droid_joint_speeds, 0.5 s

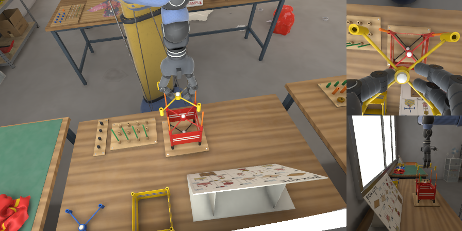R joints 100 44 -114 115 -73 -1 94, 679 -247 338, 0 -1 -100, 42 91 -1, 30, tips 0 -26 176, 15 26 178, -15 27 178. Torso joints 884. Base. Camera 1110 -499 869, -53 27 -80, 53 85 -7

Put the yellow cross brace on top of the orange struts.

[-0.05, -0.06, 0.01, -0.02, 0.02, -0.03, 0.04, 0.90, 0.000, 0.000, 0.000, 0.000, 0.000, 0.000, 0.000, 0.000, 0.000, 0.000, 0.000, 0.000, 0.000]
